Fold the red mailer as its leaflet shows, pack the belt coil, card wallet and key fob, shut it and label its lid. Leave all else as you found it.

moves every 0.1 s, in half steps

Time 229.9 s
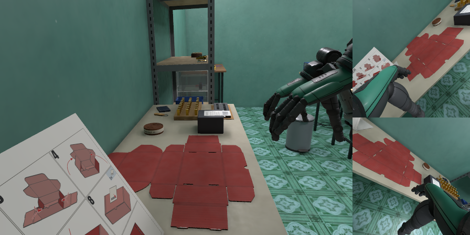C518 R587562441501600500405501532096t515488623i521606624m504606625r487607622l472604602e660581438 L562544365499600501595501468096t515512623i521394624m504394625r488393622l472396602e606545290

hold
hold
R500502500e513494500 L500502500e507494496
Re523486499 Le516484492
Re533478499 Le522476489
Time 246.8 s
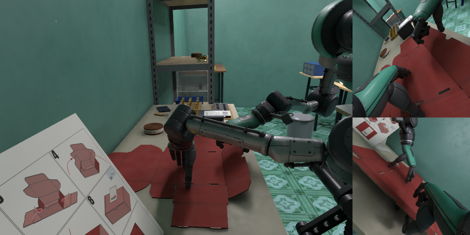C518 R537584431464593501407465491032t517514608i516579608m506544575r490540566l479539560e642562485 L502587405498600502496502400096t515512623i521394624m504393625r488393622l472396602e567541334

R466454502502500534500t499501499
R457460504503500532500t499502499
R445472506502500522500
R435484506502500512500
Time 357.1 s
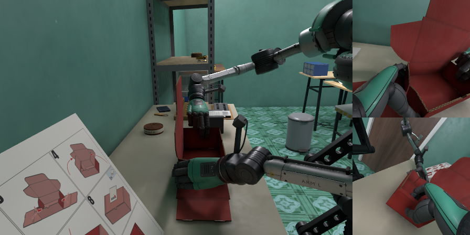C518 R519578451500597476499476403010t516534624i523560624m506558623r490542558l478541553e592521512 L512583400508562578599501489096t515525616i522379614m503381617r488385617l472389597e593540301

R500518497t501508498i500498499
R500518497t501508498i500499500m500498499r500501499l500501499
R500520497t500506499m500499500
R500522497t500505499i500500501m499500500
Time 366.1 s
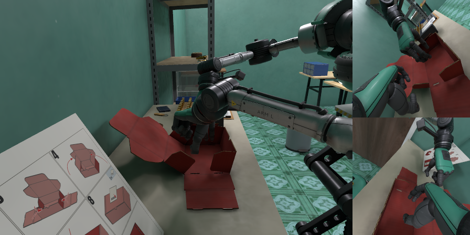C518 R522568430501600504472504404040t515519625i523574625m506574625r490540566l479539559e585511510 L503563400469594515517521404020t517478606i517429608m506457574r490460566l478461560e574528305

L491500520482524522500
L490504519481522521500
L486518517486518517500e480498519
L481528515490514513500
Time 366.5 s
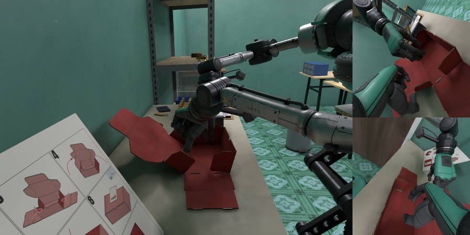C518 R522568430501600504472504404040t515519625i523574625m506574625r490540566l479539559e585511510 L499566404458590509500510401020t517478606i517429608m506457574r490460566l478461560e570528310

L488522507
L497506503498502501500
hold
hold
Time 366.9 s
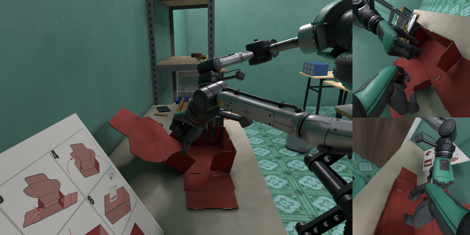C518 R522568430501600504472504404040t515519625i523574625m506574625r490540566l479539559e585511510 L498567405456590509498509400020t517478606i517429608m506457574r490460566l478461560e569528312

hold
hold
R503498500
hold
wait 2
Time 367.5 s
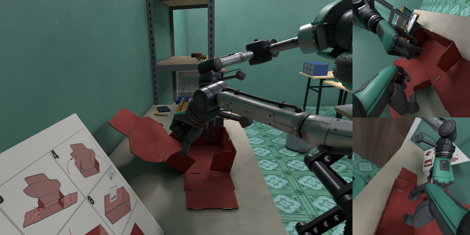C518 R522568430501600504472504404040t515519625i523574625m506574625r490540566l479539559e585511510 L498567405456590509498509400020t517478606i517429608m506457574r490460566l478461560e569528312

R502512524500498500500 L497510515500498500500t500499500
R504526546 L496520529500494500500t500496499i500504499m500500499l500499499
R505540553500496500500e525506521 L492528528t500498500i500502500m500499500l500499500
R504548546 L488530517t501496499i501504499m500500499r500500499l501500500
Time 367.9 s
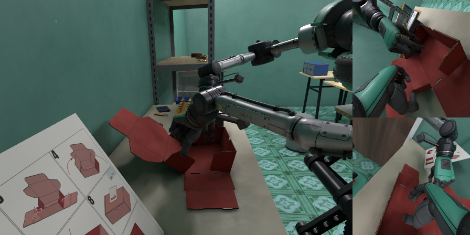C518 R523573437501600504474504404040t515519625i523574625m506574625r490540566l479539559e589512513 L497571409456590507501509400017t517475606i517431607m506456574r490460566l478461559e568531316

R504556530500498500500 L485532507t500500501i500499500m500500501r500500501
R503562516 L486532501i500499500
R499556508 L490520500
R499546506 L497506500t500501500
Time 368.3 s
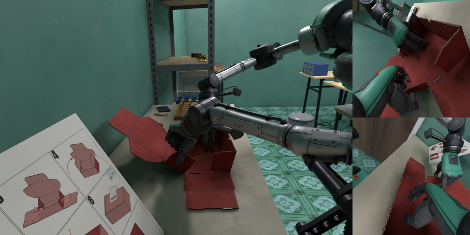C518 R523585442501600504475504403040t515519625i523574625m506574625r490540566l479539559e591517513 L494578410456590507501509400017t517475607i517430607m506456575r490460567l479461559e567533319

R501536502
R501528502
R503526503m500501501
hold
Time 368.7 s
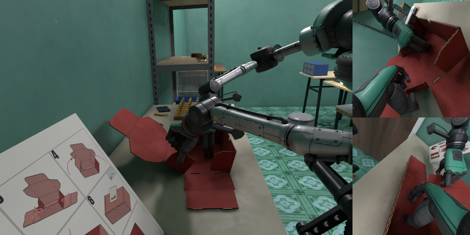C518 R523588442500600503475503403039t515519625i524572624m506573624r490540566l479539559e591519512 L495577410456590508501509400017t517476607i517430607m506456575r490460567l479461559e567533319

Ri500503502
Rt500501500i500504502m500503502
Rm500504502
Ri500505502
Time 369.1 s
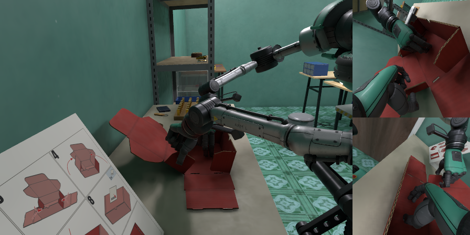C518 R523588442500600502475502403038t515518625i524571625m506572625r490540566l479539559e591519513 L495577410456590507501509400017t517476607i517430607m506456575r490460567l479461559e567533319

Ri500506502m500505502 L496502501
L493502501
Ri500507501m501506501
Ri501508501
